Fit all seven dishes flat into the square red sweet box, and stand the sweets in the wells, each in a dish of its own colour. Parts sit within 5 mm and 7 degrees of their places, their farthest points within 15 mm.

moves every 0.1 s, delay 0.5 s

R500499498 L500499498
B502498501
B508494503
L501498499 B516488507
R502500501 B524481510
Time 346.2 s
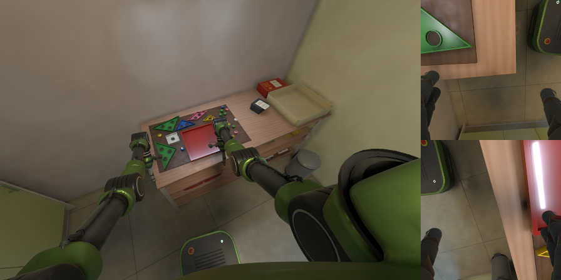C554 R521718380500600500475500597126t500425646i512574647m488574647e537632318 L414718352500600500525500403126t500575645i512426647m488426647e430632290

B531475513
B537470515
B543467517
B547463519
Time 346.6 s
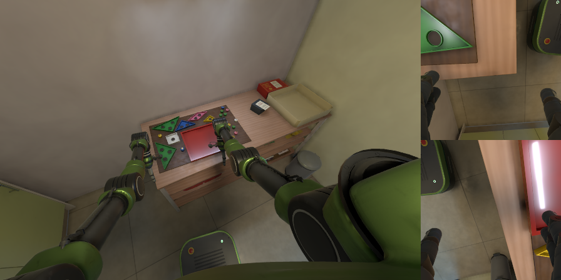C553 R521718381500600500475500597126t500425646i512574647m488574647e538632319 L415718353500600500525500403126t500575645i512426647m488426647e431632291

B550461521
B551460522
B552461522
B551461521
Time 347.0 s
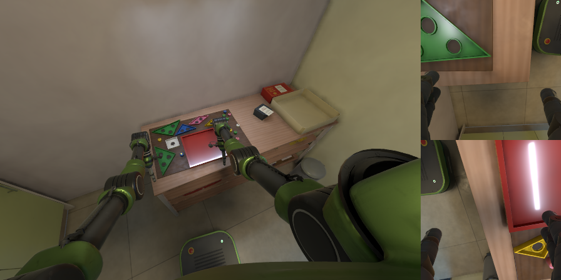C554 R522718381500600500475500597126t500425646i512574647m488574647e537631317 L415718353500600500525500403126t500575645i512426647m488426647e430631290

B548462520
B544465518
B540469516
B534473514
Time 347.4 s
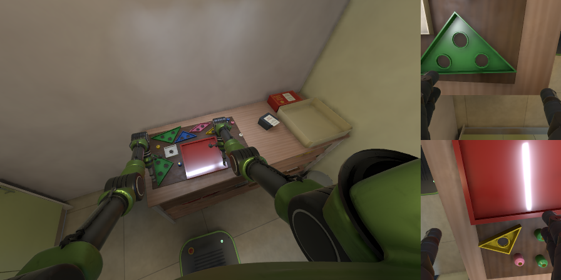C554 R521718380500600500475500597126t500425646i512574647m488574647e537632318 L414718352500600500525500403126t500575645i512426647m488426647e430632291

B527478512
B519484509
B512491505
hold
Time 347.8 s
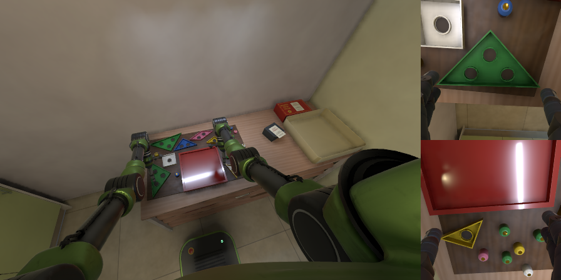C554 R521719379500600500475500597126t500425646i512574647m488574647e537632317 L414718351500600500525500403126t500575645i512426647m488426647e430632289

hold
hold
hold
hold
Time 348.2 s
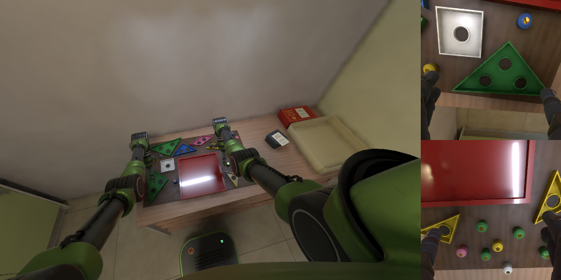C554 R521719379500600499475501597126t500425646i512574647m488574647e537632315 L414718351500600499525499403126t500575645i512426647m488426647e430632288

hold
R502499504504496501500t500506500i500494500m500494500 L504498503500506500500t500494500i500506500m500506500
R503497508508490502500t500512500i500488500m500488500 L506496505501513500500t500488500i500512500m500512500
R505493512514481503500t500511500i500489500m500489500 L511493510501524500500t500488500i500512500m500512500
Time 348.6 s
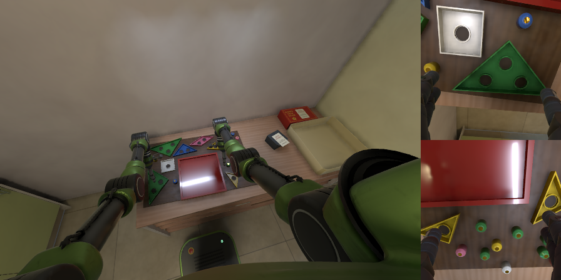C553 R522718380500600500475500597126t500425646i512574647m488574647e538632319 L415718352500600500525500403126t500575645i512426647m488426647e431632291

R509489515517473502500t500511499i500490499m500490499 L515491514501533501500t500489500i500511500m500511500
R513483511517466501500t500511499i500489499m500489499 L519490519501539501500t500489500i500511500m500511500
R518479505514462498500t500511500i500489500m500489500 L521489521501543501500t500489500i500511500m500511500
R522475494509459495500t500512500i500488500m500488500 L522489522501544501500t500489500i500511500m500511500
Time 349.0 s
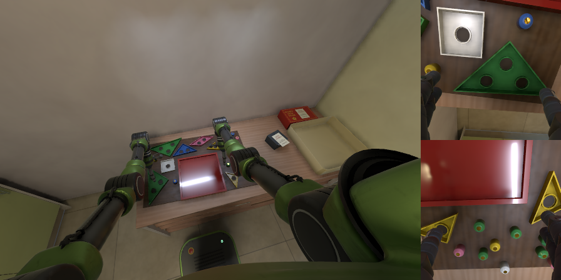C554 R521718380500600501473499596124t500428646i512570647m488570647e537632317 L415718352500600500523500403125t500572646i512430647m488430647e430631290

R526473485505458492500t500513500i500487500m500487500 L522489522501544501500t500489500i500511500m500511500
R530470474500458490500t500512500i500488500m500488500 L521489521501544502500t500489500i500511500m500511500
R533467465497459488500t500512500i500488500m500488500 L520489521501544502500t500489500i500511500m500511500
R535466456493460488500t500512500i500488500m500488500 L520489521501545502500t500489500i500512500m500512500
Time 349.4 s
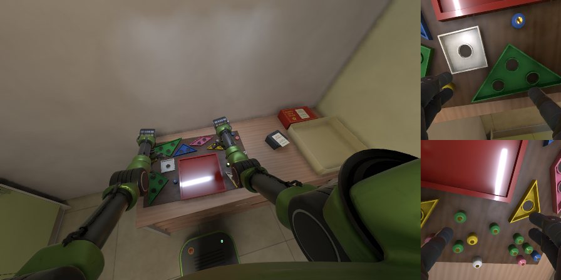C554 R524715386494598517447482583094t500444645i512555646m488555646e539640310 L419716358500600501488501401095t500557646i512445647m488445647e435629295

R536465449490462489500t500512500i500488500m500488500 L521489521501545502500t500488500i500512500m500512500
R536466444488464491500t500512500i500488500m500488500 L521489521501544502500t500488500i500512500m500512500
R534468443487466493500t500512500i500488500m500488500 L520490522501544502500t500487500i500513500m500513500
R532469449490466495500t500512500i500488500m500488500 L520490522501544502500t500487500i500513500m500513500
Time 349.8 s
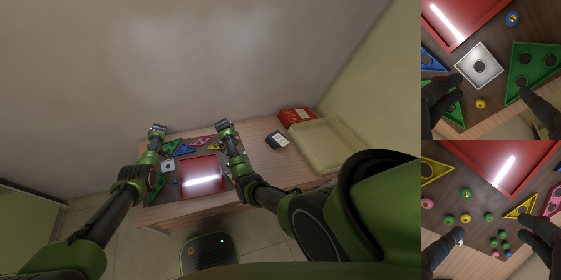C554 R533705380493598519412485545063t500460646i512539647m488539647e543650293 L426713366499600502439501421066t500542646i512459647m488459647e443626297

R530471459493465497500 L520490522501544502500t500487500i500513500m500513500
R524476471496468498500t500508497i500494498m500494498 L520490522501544503500t500492497i500506498m500506498
R518481481498475499500t500503500i500497500m500497500 L520489522501544503500t500496499i500504499m500504499
R511489489499484499500t500506498i500496499m500496499 L520489523501545503500t500493497i500506498m500506498
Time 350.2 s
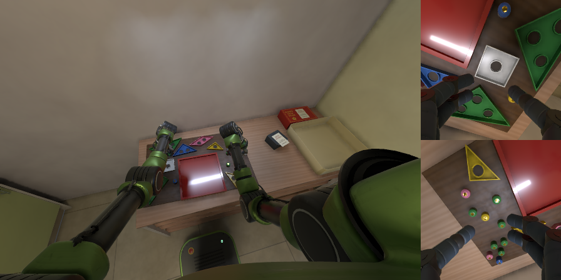C554 R543696366498600508401497512038t500472646i512527647m488527647e547654283 L432710373499600503411501453041t500530646i512471647m488471647e447627297

R505494494t500514494i500489496m500489496 L520490522501545503500t500485494i500512496m500512496
Rt500501500i500499500m500499500 L520490522501544503500t500499500i500501500m500501500
Rt500507497i500493498m500493498 L519490522501544503500t500494498i500505498m500505498
Rt500492504i500504503m500504503 L519489523501544503500t500509504i500495503m500495503
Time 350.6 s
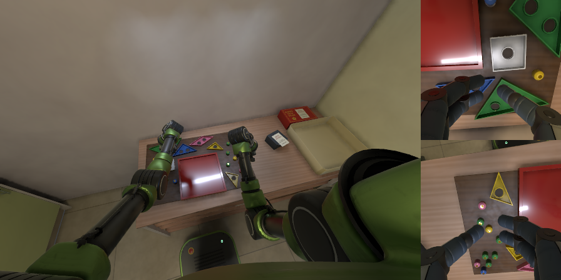C554 R552687354500600500403500476016t500484644i512517646m488517646e550658270 L438707381499600504400499500015t500516645i512484646m488484646e451630295

Rt500501500i500498500m500498500 L519490522501544503500
Rt500493503i500504502m500504502 L519489522501544503500t500507503
Rt500496502 L519489521501542503500
L515491518501535503500i500499500m500499500
